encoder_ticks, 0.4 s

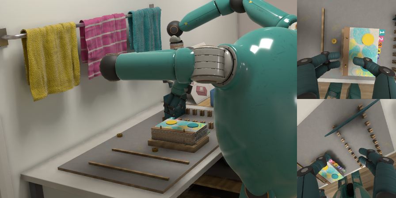R joints 123 34 -122 70 -43 69 -39, 531 -84 206, -6 -1 -100, -18 -98 2, 70, tips 0 -49 146, 12 38 147, -12 38 147. L joints 84 51 -72 139 -110 100 34, 334 125 152, 31 13 -94, 34 -94 -1, 27, tips 0 23 130, 12 -21 131, -12 -21 131. Torso joints 484. Base. Camera -927 1153 655, 78 -57 -26, -60 -80 -7
3448,2431,662,2844,1556,2835,1603,70,0,-49,146,12,38,147,-12,38,147,3006,2625,1229,3627,802,3191,2433,27,0,23,130,12,-21,131,-12,-21,131,484,0,0,2048

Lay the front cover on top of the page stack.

3376,2356,621,2579,1615,2932,1911,40,0,-34,146,12,19,147,-12,19,147,3008,2619,1227,3625,800,3195,2437,27,0,23,130,12,-21,131,-12,-21,131,484,0,0,2048
